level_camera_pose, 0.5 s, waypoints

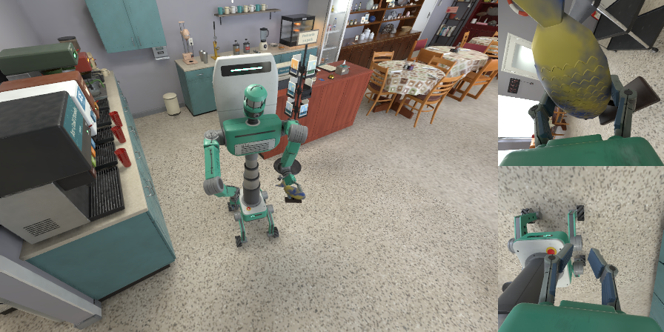R -126 1423 1017, 0 100 0, -100 0 1, 28. L 290 1061 866, 24 23 -94, -65 76 2, 83. Base. Camera 2044, -1 68 73, 100 1 0
R469856504500600500400500501028 L573765467524523406435576502083 B500500500

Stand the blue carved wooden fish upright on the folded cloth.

L573765467524523406435576502073 B623485413
